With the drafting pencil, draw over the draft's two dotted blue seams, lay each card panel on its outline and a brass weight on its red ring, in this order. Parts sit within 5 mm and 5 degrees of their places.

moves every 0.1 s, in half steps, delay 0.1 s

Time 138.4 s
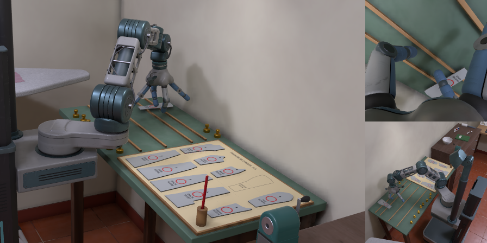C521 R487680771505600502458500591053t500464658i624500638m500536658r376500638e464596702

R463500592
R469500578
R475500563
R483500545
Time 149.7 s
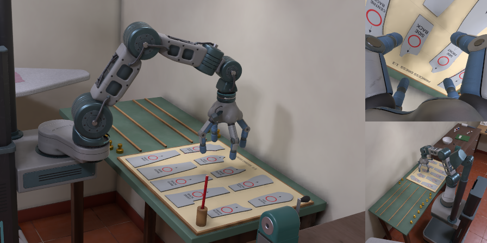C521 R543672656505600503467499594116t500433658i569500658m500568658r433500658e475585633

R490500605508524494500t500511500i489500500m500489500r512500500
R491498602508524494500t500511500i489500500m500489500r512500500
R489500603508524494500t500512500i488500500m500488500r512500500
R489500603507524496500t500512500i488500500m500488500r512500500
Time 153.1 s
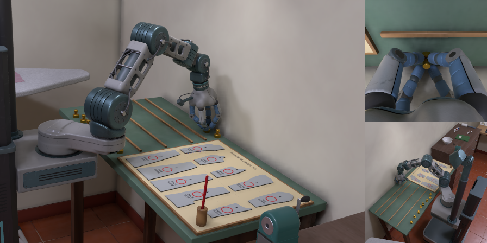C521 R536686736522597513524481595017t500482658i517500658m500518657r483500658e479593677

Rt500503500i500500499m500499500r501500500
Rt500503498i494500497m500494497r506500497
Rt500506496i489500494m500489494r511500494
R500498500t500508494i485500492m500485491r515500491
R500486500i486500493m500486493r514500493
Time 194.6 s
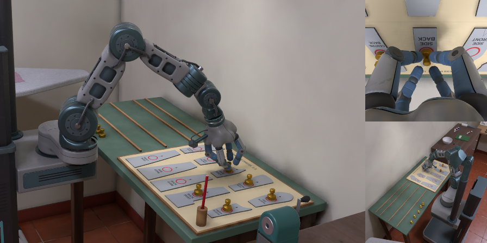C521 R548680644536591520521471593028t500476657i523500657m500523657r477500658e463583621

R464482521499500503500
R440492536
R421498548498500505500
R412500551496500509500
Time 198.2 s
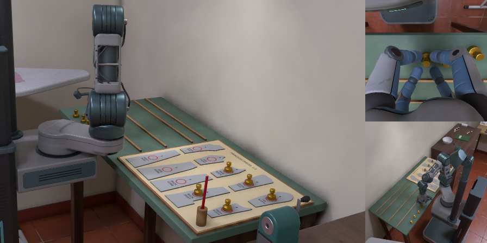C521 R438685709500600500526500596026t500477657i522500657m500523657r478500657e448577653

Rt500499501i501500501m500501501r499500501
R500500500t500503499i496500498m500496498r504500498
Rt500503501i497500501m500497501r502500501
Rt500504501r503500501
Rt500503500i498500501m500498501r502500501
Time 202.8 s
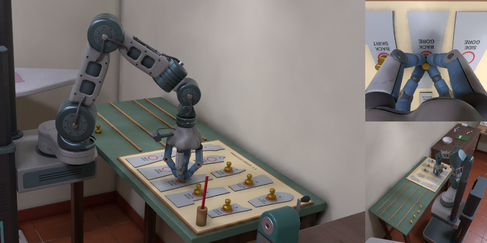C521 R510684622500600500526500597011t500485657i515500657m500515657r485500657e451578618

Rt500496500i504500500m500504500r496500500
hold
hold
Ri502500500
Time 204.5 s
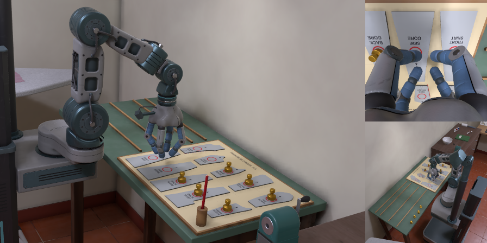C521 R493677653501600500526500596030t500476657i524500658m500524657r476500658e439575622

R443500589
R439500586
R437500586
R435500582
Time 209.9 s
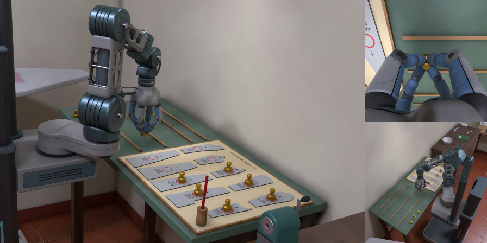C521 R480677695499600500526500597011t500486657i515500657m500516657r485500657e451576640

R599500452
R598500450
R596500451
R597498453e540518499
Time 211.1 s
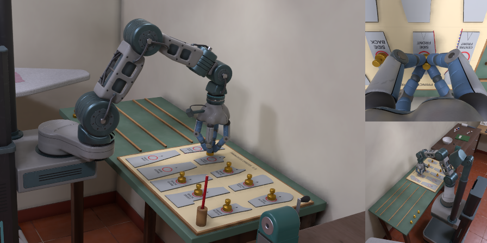C521 R536681667499600500526500597011t500486657i515500657m500516657r485500657e476585641

R498512501
hold
R500500500
hold
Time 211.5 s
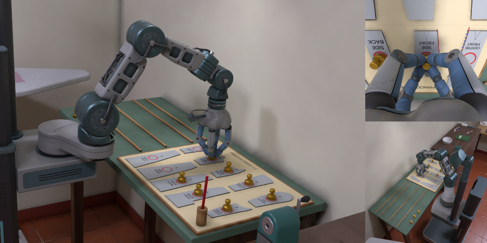C521 R536684667500600500526500596011t500486657i515500657m500516657r485500657e477586642

Rt500506497i490500495m501491496r510500495
Rt500502499i497500498m500497498r503500498
Rt500499500i501500500m500501500r499500500
Rt500497500i503500500m500503500r497500500
Rt500497500i503500500m500503500r497500500
hold
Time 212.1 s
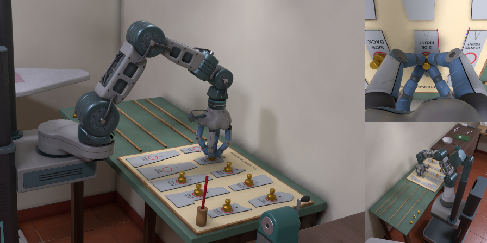C521 R536684667500600500526500596016t500483657i518500657m500518657r483500657e477586642

Rt500498500m500501500r497500500
Rt500498500i501500500
R500498500t500494500i505500500m500505500r494500500
R500484500
R498470501
R492464506
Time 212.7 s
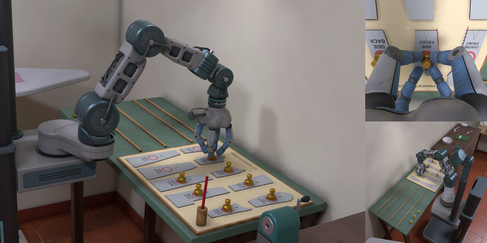C521 R536681667500600500526500596027t500477657i523500657m500523657r477500657e477585641

R481464515t500499500i501500500
R459472533
R436484550
R419492561
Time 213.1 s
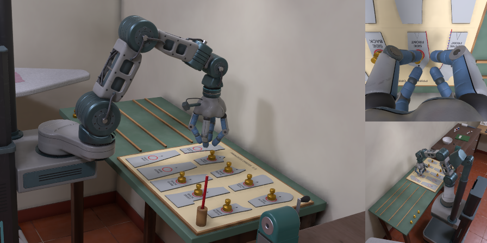C521 R530675672500600500526500596030t500476657i524500657m500524657r476500657e471582641

R413496566
R410498566
R410500566
R409500564
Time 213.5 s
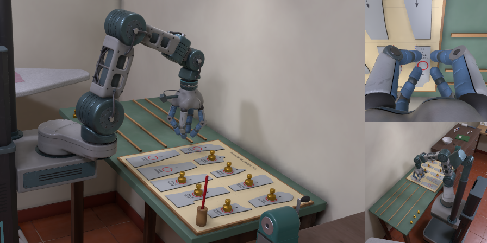C521 R509674687501600500526500596030t500475657i524500657m500524657r476500657e460578644

R408500562
R407500560
R406500557
R403500556
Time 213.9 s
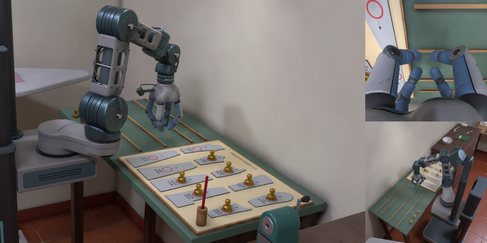C521 R491674699501600500526500596030t500475657i524500657m500524657r476500657e456576645

R401500552
R400500551
R401500548
R400500546e490504523
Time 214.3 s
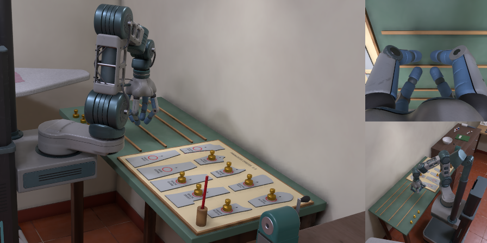C521 R470674710501600500526500596030t500475657i524500657m500524657r476500657e453576648

R399498544
R397498541
R398500543
R400502542
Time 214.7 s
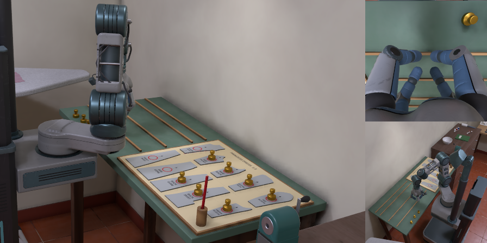C521 R447674720501600500526500596030t500475657i524500657m500524657r476500657e451576654

R403504540
R417506535
R433508527
R455512517
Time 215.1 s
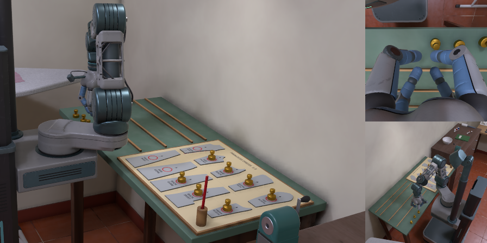C521 R428675728501600500526500596030t500475657i524500657m500524657r476500657e447577665

R472514510
R488508507
hold
hold
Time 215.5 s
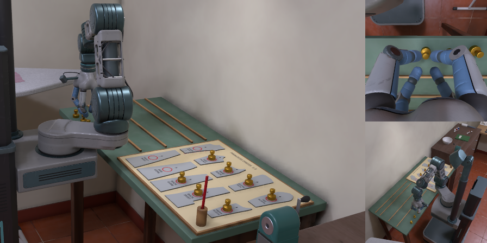C521 R422677730500600500526500596030t500475657i524500657m500524657r476500657e445578670

hold
hold
R501512497
R501526497
R499534498
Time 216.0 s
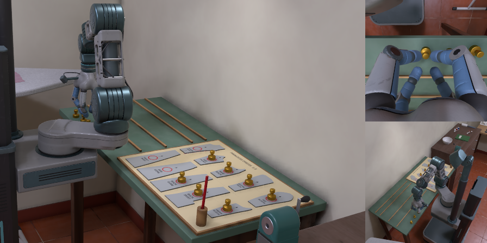C521 R423678730500600500526500596030t500475657i524500657m500524657r476500657e445578670

R500536500t500503500i497500500m500497500r503500500
R502530499t500502499i496500499m500497499r505500498
R502520499t500503500i497500500m500497500r503500500
R500510500t500502500i497500499m500497499r504500499
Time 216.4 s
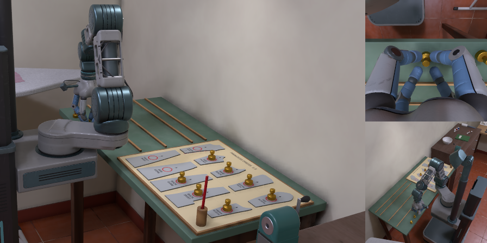C521 R423685729500600500526500597026t500477657i522500657m500523657r478500657e444580673

Rt500501501i500500501m500499501r500500501
Rt500502499i496500499m500497499r504500499
Rt500504500i497500501m500498501r503500501
Ri496500501m500497501r504500501
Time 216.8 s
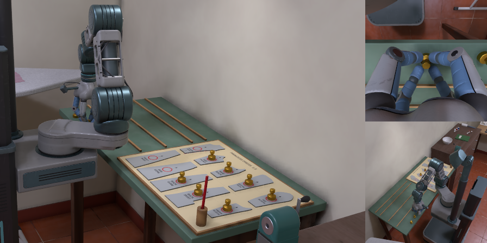C521 R423686729500600500526500596021t500480657i519500657m500520656r481500657e444580674

Rt500503501i497500501m500497501r503500501
Rt500504500i495500500m500496500r505500500
Rt500504500i494500500m500495500r505500500
Rt500500499i499500500m500495500r501500500
Rt500502499i496500498m500498499r504500498
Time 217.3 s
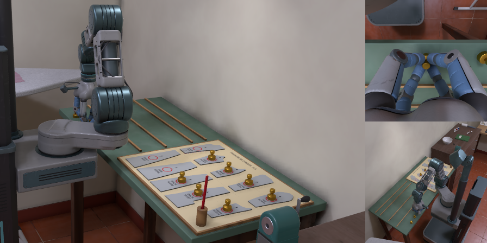C521 R423686729500600500526500596013t500484658i516500659m500516658r484500659e444580674

Rt500505497i491500495m500493496r509500495
Rt500509496i485500492m500489493r514500492
Rt500509496i485500492m500487493r515500492
R500498500
R502484499
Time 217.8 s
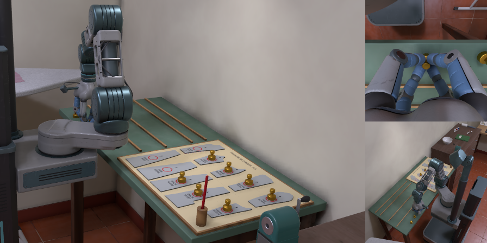C521 R423686729500600500526500596011t500485657i515500658m500515657r485500658e444580674

R505470497
R522464491
R544466481
R573474471
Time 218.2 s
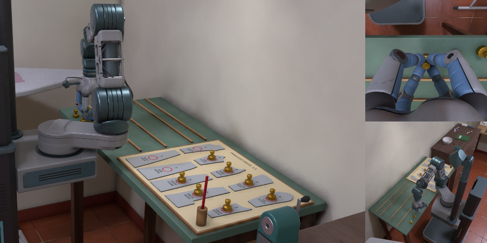C521 R426680728500600500526500596011t500485657i515500658m500515657r485500658e445579670

R591484463
R598492459
R599498457
R601500456
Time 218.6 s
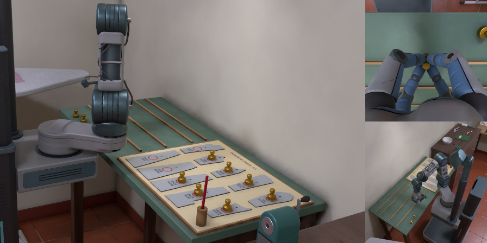C521 R446677720500600500526500597011t500485657i515500658m500515657r485500658e450576659

R601500456
R597500453
R595498448
R590498439
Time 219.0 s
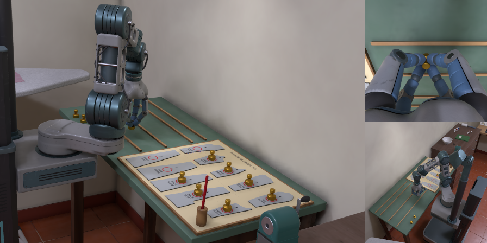C521 R467678710499600500526500597011t500485657i515500658m500515657r485500658e453576650

R583500431
R574500422
R566500415
R555498408
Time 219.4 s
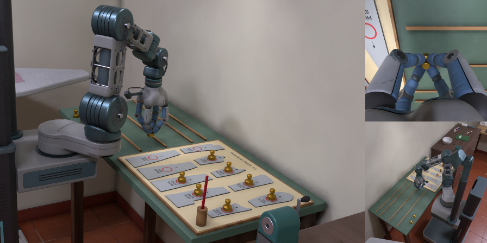C521 R485677694500600500526500597011t500485657i515500658m500515657r485500658e453576642

R545498401
R534500398
R526500396
R521500394
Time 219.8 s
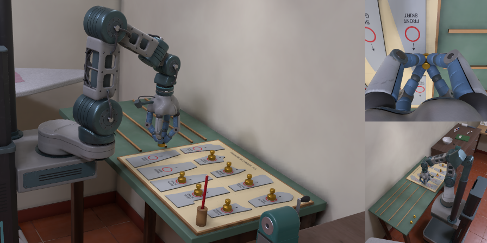C521 R494677670500600501526499597011t500485657i515500658m500515657r485500658e447575630

R518502393
R517504403
R513506414i485499492r514499492e488502473
R510514434e496504480
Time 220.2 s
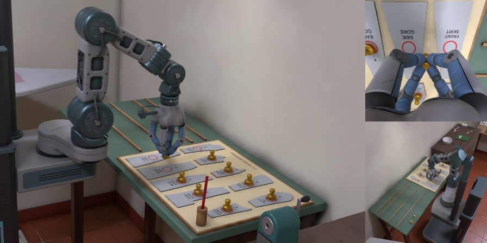C521 R498678651500600501526499597011t500485657i515500658m500515657r485500658e443575624

R507520453
R507522478
R503520492
R499514498
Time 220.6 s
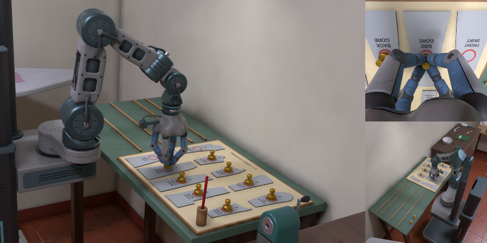C521 R499682642500600500526500597011t500485657i515500658m500515657r486500657e443576622

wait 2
Rt500506497i489499494m500491495r511499495
Rt500502499i496500498m500497498r504500498
Rt500499500i501500500m500501500r499500500
Rt500497500i503500500m500503500r497500500
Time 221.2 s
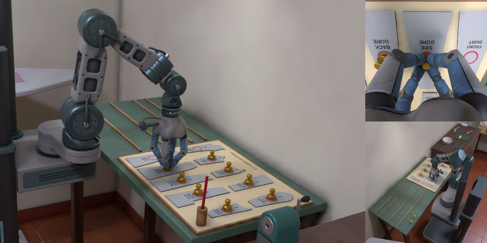C521 R499684642500600500526500597013t500484657i516500658m500516657r484500658e444576622

Rt500496500i504500500m500504500r496500500
Rm500503500
Rt500499500i503500500r497500500
hold
R500498500t500495500i505500499m500505500r495500499
R500486500
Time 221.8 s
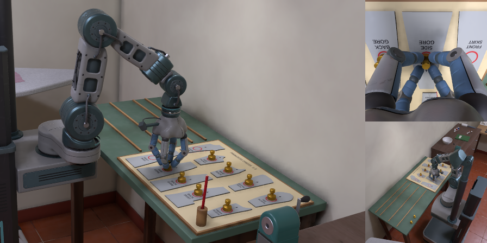C521 R499684642500600500526500597020t500481657i520500658m500519657r480500658e444576622

R499474503i504500500r496500500
R497470511
R491474525m500501500
R481484551
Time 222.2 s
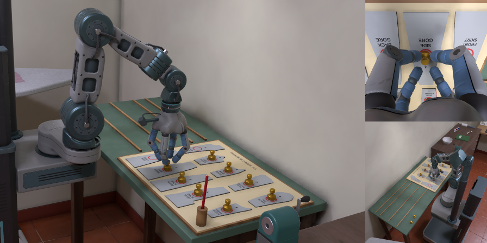C521 R499679643500600500526500596029t500476657i524500657m500524657r476500657e441576621

R471494574
R465500588
R461500593
R460500596
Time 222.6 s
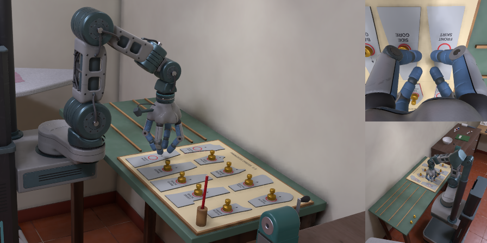C521 R493677657500600500526500596030t500475657i525500658m500524657r476500657e441575623

R461500597
R458500597
R455500594
R448500591
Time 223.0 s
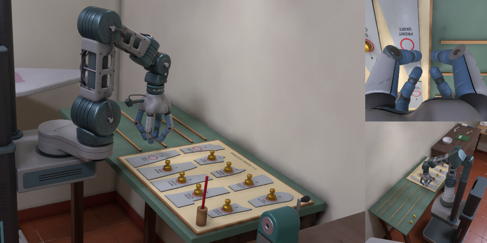C521 R484677678500600499526500596030t500476657i525500658m500524657r476500657e446575630

R445500588
R441500585
R437500583
R433500578
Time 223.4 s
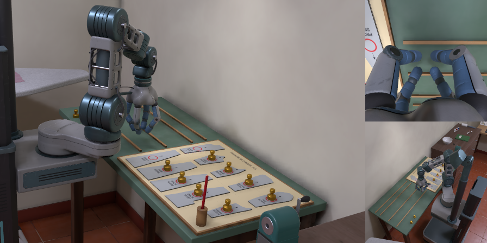C521 R473677697500600499526500596030t500476657i525500658m500524657r476500657e450575640

R428500574
R425498571
R420500567e492508554
R418500564
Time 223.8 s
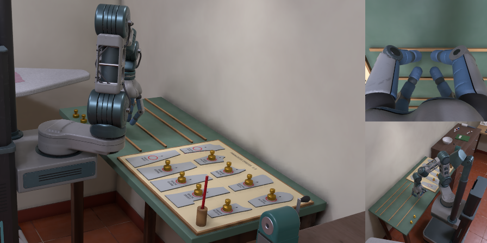C521 R455677716500600500526500596030t500476657i525500658m500524657r476500657e451576655

R416500560
R416500563
R414500559
R416500556
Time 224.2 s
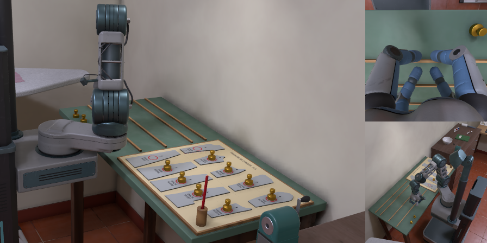C521 R436677729500600500526500596030t500476657i525500658m500524657r476500657e448578669

R422500555
R434500546
R447500537
R464500526
